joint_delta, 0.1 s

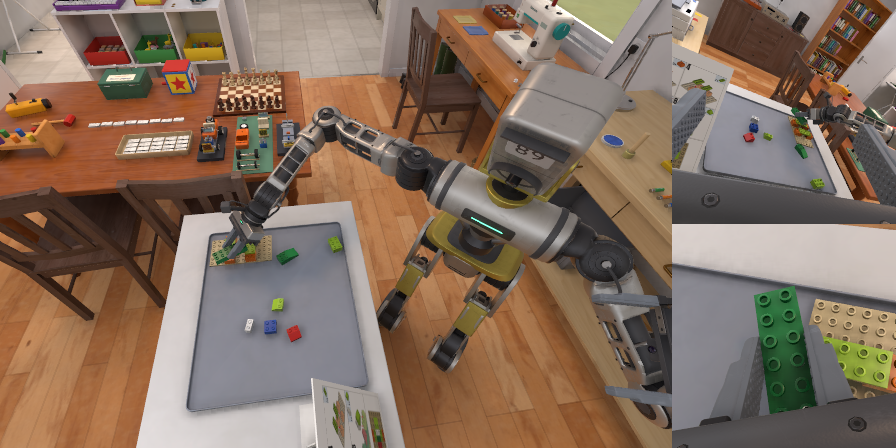R joints 83 96 -97 102 -123 37 43, 457 -557 88, 67 -23 -71, -33 -94 0, 30. L joints 37 48 27 131 -68 78 20, 329 213 431, 49 -87 -7, -81 -49 32, 110. Torso joints 354. Base. Camera 676 -11 869, -49 -36 -79, -61 79 2

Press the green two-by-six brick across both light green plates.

R498510498536406565651490 B500500500
